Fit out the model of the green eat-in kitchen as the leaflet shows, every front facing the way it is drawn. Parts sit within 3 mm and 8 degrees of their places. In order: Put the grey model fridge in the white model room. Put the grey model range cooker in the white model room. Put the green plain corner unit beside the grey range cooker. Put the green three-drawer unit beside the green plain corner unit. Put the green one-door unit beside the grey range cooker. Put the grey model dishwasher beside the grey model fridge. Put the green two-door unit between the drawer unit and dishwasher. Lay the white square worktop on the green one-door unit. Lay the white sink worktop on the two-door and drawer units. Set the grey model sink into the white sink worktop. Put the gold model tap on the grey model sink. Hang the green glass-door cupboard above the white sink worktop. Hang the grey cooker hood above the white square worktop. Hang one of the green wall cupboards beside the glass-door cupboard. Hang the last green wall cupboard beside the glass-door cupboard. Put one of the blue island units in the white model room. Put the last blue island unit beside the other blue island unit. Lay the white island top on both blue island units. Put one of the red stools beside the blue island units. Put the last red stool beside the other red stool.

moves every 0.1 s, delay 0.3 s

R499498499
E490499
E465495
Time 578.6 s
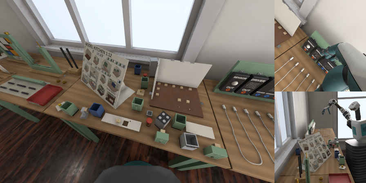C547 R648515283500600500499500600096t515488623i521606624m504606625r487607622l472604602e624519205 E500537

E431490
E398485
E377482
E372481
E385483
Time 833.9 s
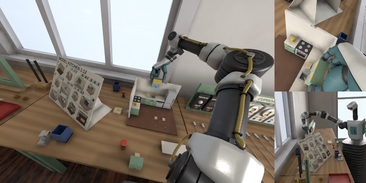C537 R545569377512596475402515511033t515514624i516581625m506545563r490542556l478541551e583517312 E455530

R500508498
R501508498
R500507498
R500505497
hold
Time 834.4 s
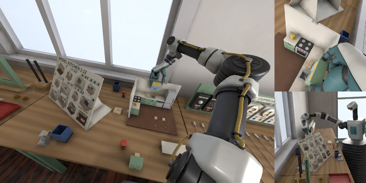C537 R545574377512596475402515511033t516514624i516581625m506545563r490542556l478541551e585520313 E455530

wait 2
Rt500507500i500493500
Rt501500500i500499500
Rt500498500i500502500
Rt500496500i500504500
Rt500493500i500506500m500499503r500499502l500499502
Rm500500506r500497503l500499504
Rt500497500i500502500m500499507r500499506l500499503
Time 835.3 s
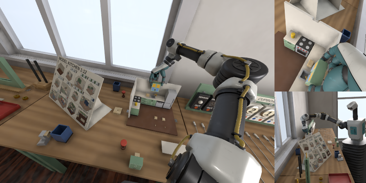C537 R545576377512596475402515511036t516513624i515583625m506545563r490542556l478541551e586522313 E455530

Rt499499500m500500506r500499504l501499505
R500495498i500499500m500500505
R500488498r500500502l501499504
R500482496500499500500m500500502r500500502l500500502
R500480492500496500500r500500502
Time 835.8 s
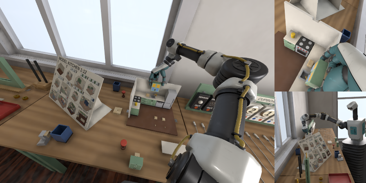C537 R545576377512596475402515511044t516506624i515588625m506543571r490540562l478540556e586522313 E455530

R499479486499492501500r500500502
R498478479498488501500r500500502
R495478469497482502500
R492480458497475502500
R489484449496471502500
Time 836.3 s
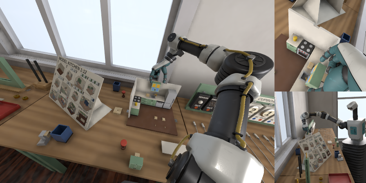C537 R545569375513596476401515506044t515506624i515587625m506544574r490540565l478539559e584517312 E455530

R487489445496470501500
R486492444495471501500
R486493445496474501500
R488493451496479501500
R490492458497484500500
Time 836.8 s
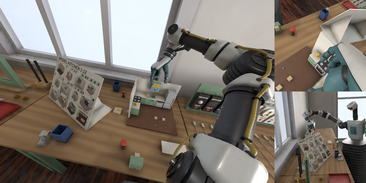C537 R541561356520595478407512467044t515506624i515587625m506544574r490540566l479539559e588515307 E455530

R493493471498490500500
R496495485
R499498495
R500499499499500500500
hold
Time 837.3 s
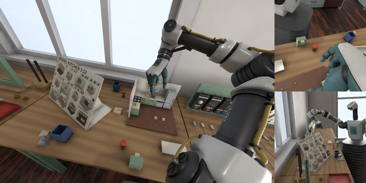C537 R536558335527594481423509437044t515506624i515587625m506544574r490540566l479539559e592515303 E455530

hold
hold
B503503501
B508510502
B514518503
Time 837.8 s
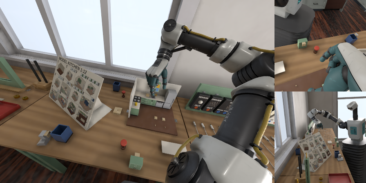C537 R536558334527594480423508436044t515506624i515587625m506544574r490540566l479539559e592514303 E455530

B520525505
B525532507
B530538508
B534543508
B538548509
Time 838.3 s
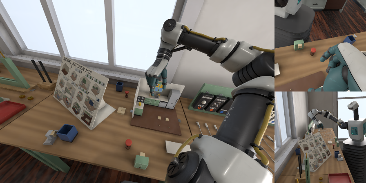C537 R535558334527594480423508436044t515506624i515587625m506544574r490540566l479539559e590514303 E455530

B540552510
B542555511
B544557512
B545557512
B546558512
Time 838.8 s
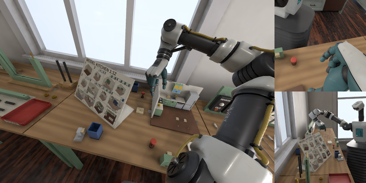C537 R536558334527594480423508436044t515506624i515587625m506544574r490540566l479539559e591514303 E455530

B544557511
B543555511
B540552511
B538549510
B534544509
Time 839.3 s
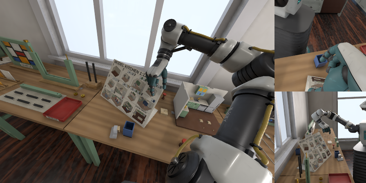C537 R536558334527594480423508436044t515506624i515587625m506544574r490540566l479539559e592514303 E455530

B530538507
B525532506
B520525505
B515518504
B509511502
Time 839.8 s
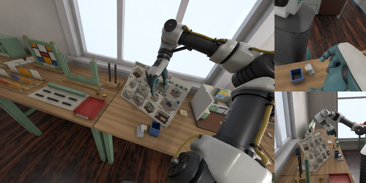C537 R536558334527594480423509436044t515506624i515587625m506544574r490540566l479539559e593515304 E455530

hold
hold
hold
hold
hold
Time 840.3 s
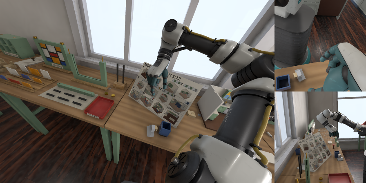C537 R537558334527594480423509436044t515506624i515587625m506544574r490540566l479539559e593515304 E455530

hold
hold
hold
R501506491499493500500t500502500i500497500
R502512483498485500500t500512500i500487500
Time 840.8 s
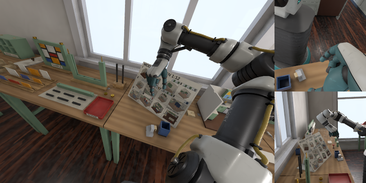C537 R536558334527594480423508436044t515506624i515587625m506544574r490540566l479539559e592514303 E455530

R502515475497476499500
R503514473496471499500t500510500i500495500
R502526474496469498500t500502500i500498500
R502541477496471498500t500501500
R501552483497475498500t500501500i500495500
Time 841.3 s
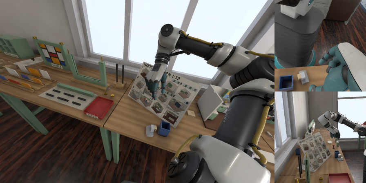C537 R537562329530594483435507424030t515515624i515577625m506544574r490540566l479539559e592516304 E455530

R500555487497479499500t501511498i501487498m500500498r500501498l500500498
R499550490498484499500t500505499i500496499m499500500r500501500l501500500
R498544491499487499500t500498500i499505500m500500501r500500501l500500501
R497535494500490500500i499508501l500500501
R497526497500492500500t500496501
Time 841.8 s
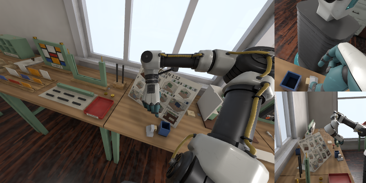C537 R538582320539592493476503403020t515521624i516570625m506544574r490540565l478539559e585514309 E455530

R497515498
hold
hold
hold
R500498499
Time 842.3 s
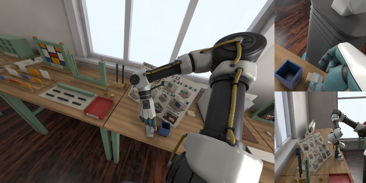C537 R538599318541591498492502400025t515519624i515574625m506544574r490540566l479539560e572508314 E455530

hold
R499503499
R498512499
R498519499
R499521499
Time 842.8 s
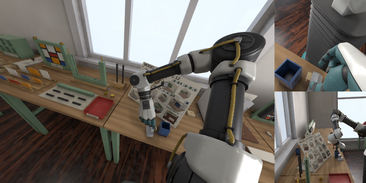C537 R538599318541591498492502400025t515519624i515574625m506544574r490540566l479539559e572509314 E455530

R499518499
R500514498
R500509498
hold
hold
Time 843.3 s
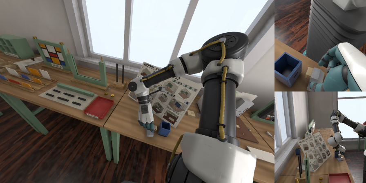C537 R538608318541591498491502400025t515519624i515574625m506544574r490540566l479539559e566510317 E455530

hold
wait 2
R499498499
hold
R499498500
hold
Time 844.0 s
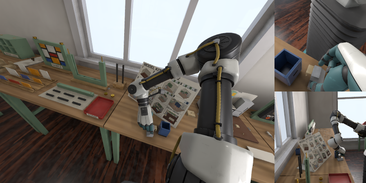C537 R538610318541591498491502400025t515519624i515574625m506544574r490540566l479539559e565510318 E455530

hold
hold
Rt500506500i500496500
hold
Rt500506500i500496500
Rt500505500i500496500
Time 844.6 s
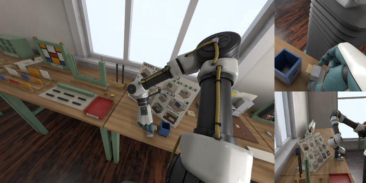C537 R537610318541591498491502400024t515519624i515574625m506544574r490540566l479539559e564510318 E455530

Rt500504500i500496500
Rt500504500i500496500
Rt500504500i500496500
Rt500500499i500499500
Rt500505499i500495499m500500499r500500499
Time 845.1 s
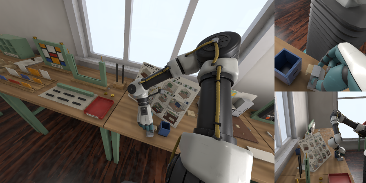C537 R537610318541591498491502400012t515528625i515568625m506544574r490540566l479539559e564510318 E455530

Rt501510497i501490497m500500497r500500497l500500497
R499497499t501513497i502488497l501500497
R498490503502503500500m500500497r500500497
R495481508504508499500i502488497m500500497r500500497l501501498
R492471517507517499500m500500497r500500497l501500498
R490464523510524499500m500500497r500500497l500500498
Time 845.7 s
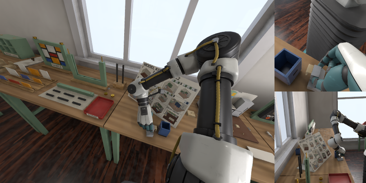C537 R537610318541591498491502400010t515530624i515566625m507544572r490540564l479539557e564510318 E455530

R489457527511530500500m500500497r500500497l500500498
R490451527510534500500
R492447525507535501500m500500497r500501497l500501498
R495444522504536502500
R498442518500536504500
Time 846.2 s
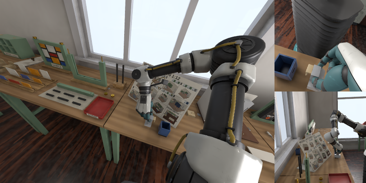C537 R533597327541591497463514408010t515530624i516566625m507544567r490540560l479540554e576511313 E455530

R501441514497535505500m500501498r499501499l500501499
R505442510495533506500
R507444507493530506500
R508451504491525506500r500502499
R507460502491519505500
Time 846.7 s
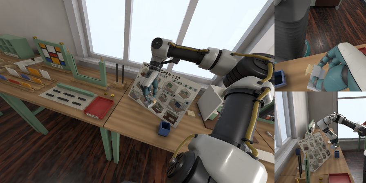C537 R531570337530593480417514446010t515530624i516566625m507544564r490541557l479541552e590519307 E455530

R504476499494511503500
hold
hold
R500499499
hold
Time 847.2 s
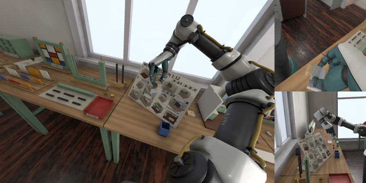C537 R533550339510591461402502480010t515530624i516566625m507545563r490543556l478542551e597527305 E455530

B501500497
B502499490
B505499478
B508498466
B512497454
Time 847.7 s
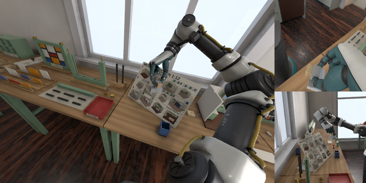C537 R533549339510591460402502480010t515530624i516566625m507545563r490543556l478542551e597528306 E455530

B514496444
B516496436
B517495429
B518495424
Rt502512497 B519494420
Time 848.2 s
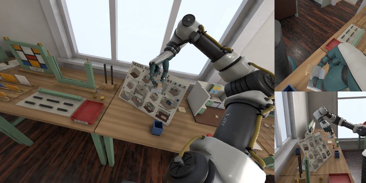C537 R533549339510591460402502480010t515530624i516566625m507545563r490543556l478542551e597528306 E455530

B520494417
B520494417
B519495419
B518495423
B517495428
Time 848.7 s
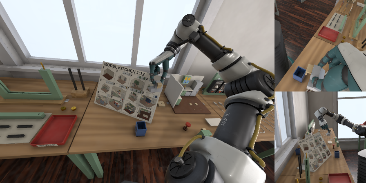C537 R533549339510591460402502480010t516530624i516566625m507545563r490543556l478542551e597528306 E455530

B515495436
B513496445
B511497455
B509498465
B506499476
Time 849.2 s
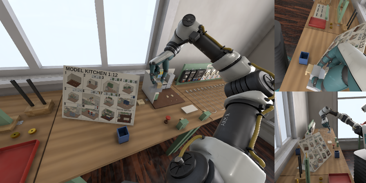C537 R533549339510591460402502480010t516530624i516566625m507545563r490543556l478542551e597528306 E455530

B502500489
hold
hold
hold
hold
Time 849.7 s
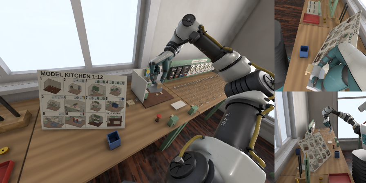C537 R533549339510591460402502480010t516530624i516566625m507545563r490543556l478542551e597528305 E455530

hold
hold
hold
R499495511500509500500
R499492524500518500500
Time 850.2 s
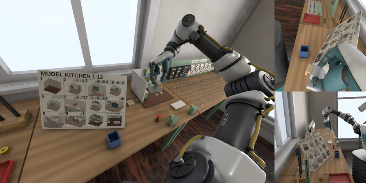C537 R533550339510591460402502480010t516530624i516566625m507545563r490543556l478542551e597528306 E455530

R499489534500528500500
R499487537501533500500
R500486537501536500500
R500485535501537500500
R500484534501538500500
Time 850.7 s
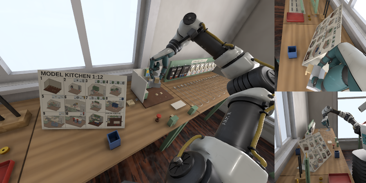C537 R532547349499591459400502506010t516530624i516566625m507545563r490543556l478542551e597525305 E455530

R499484534501538500500
R499484536501537500500
R498485537501536500500
R498486539500531500500
R496488541500524500500
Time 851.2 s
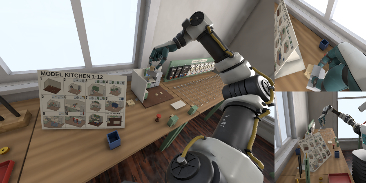C537 R531541367476591467422502563010t516530624i516566625m507545563r490543556l478542551e598532306 E455530

R493498543501515500500
R489512544
R487531537
R486546527
R487551516
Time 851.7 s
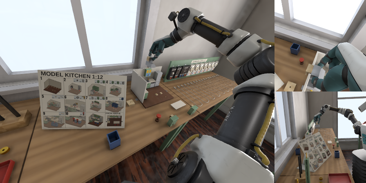C537 R529538387465591479453502588010t516530624i516566625m507545563r490543556l478542551e590512303 E455530

R489547510
R490538506
R491530505
R494519502
R498508500
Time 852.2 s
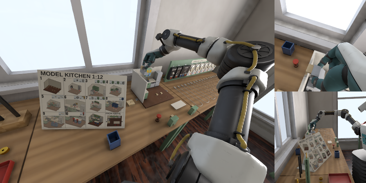C537 R523559398464591479454502589010t516530624i516566625m507545563r490543556l478542551e580512311 E455530

hold
hold
hold
hold
hold
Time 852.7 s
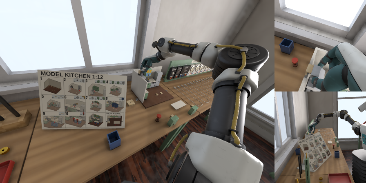C537 R521566400464591480454502589010t516530624i516566625m507545563r490543556l478542551e579514313 E455530

R500498497
R500498496
hold
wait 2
R498500496500499500500t500512497
R496502494501498500500
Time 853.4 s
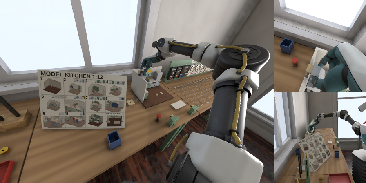C537 R521566400464591480454502589010t516530624i516566625m507545563r490543556l478542551e579514313 E455530

R496504494
R498506496
R500508498
R500509498
R500509497
R500508497
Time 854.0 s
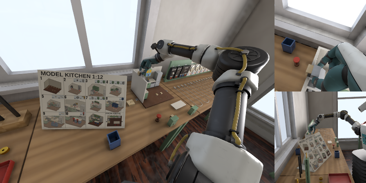C537 R520569399465591480452501588010t515530624i516566625m507545563r490543556l478542551e580515313 E455530

R501508497
R501507497
R500504497
hold
hold
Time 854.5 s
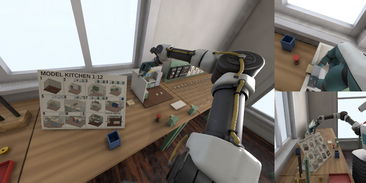C537 R520574399465591480452501588010t515530624i516566625m507545563r490543556l478542551e582519314 E455530

Rt501509498i501491498
Rt500503499i500497499
Rt500499500i500501500
Rt500497500i500503500
Rt500495500i500505500
Rt500492500i500506500m500499505r500498504l500499501
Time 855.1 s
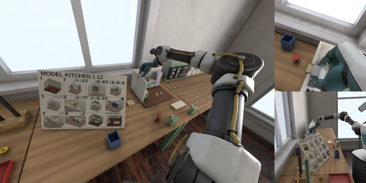C537 R520575399465591480452501588011t515530624i515566625m507545563r490543556l478542551e582520314 E455530

Rt500494500i500503500m500498507l501498505
Rt500497500m500498507r500498507l500499504
Ri500499500m500500506r500500504l500499503
R501492497r500500503l500500502
R500486497m500501503r500500502
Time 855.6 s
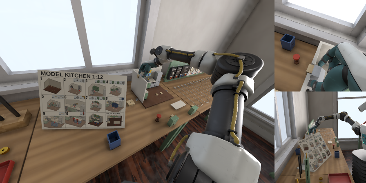C537 R520575399465591480452501588021t515522624i515573625m507543567r490542559l478540553e582520314 E455530

R498481494501499499500r500500502l500500502
R495481489501497499500r500500502
R490482482501495498500l500500502
R485484476501494498500r500499501l501500501
R482486475501494498500l501500501
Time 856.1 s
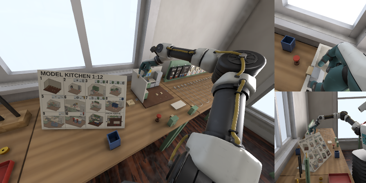C537 R519571399465592480452501588022t515521624i515572625m507543574r490541564l478540557e581517314 E455530

R484489477501495498500
R490493486501497499500
R496496493
hold
hold
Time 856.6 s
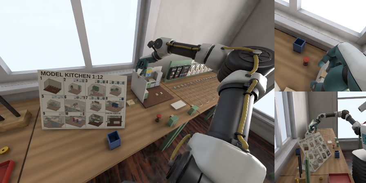C537 R513564390470593479445501583022t515521624i515572625m507544574r490540566l479540559e583514311 E455530

B500500499
B498500493
B495500480
B491500464
B488501450
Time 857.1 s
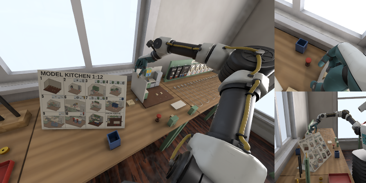C537 R512564388470593479444501583022t515521624i515572625m507544574r490540566l479540559e584514310 E455530

R502498496 B485501439
B483501431
B482501425
B482501423
B482501425
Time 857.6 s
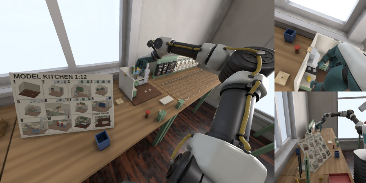C537 R512564388470593479444501583022t515521624i515572625m507544574r490540566l479540559e584515310 E455530

B483501429
B485501438
B487501447
B490500460
B494500475
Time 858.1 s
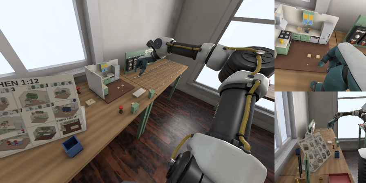C537 R512564388470593479444501583022t515521624i515572625m507544574r490540566l479540559e583514310 E455530

hold
hold
hold
hold
hold
